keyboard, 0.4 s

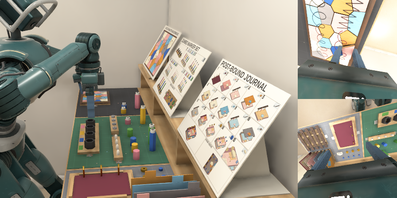R -180 362 996, 1 100 0, -16 0 99, 110. L -387 608 1963, 15 99 3, -98 15 -16, 34. Base. Camera 652, 1 31 95, 100 -2 0

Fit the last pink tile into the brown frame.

L> f9 x6
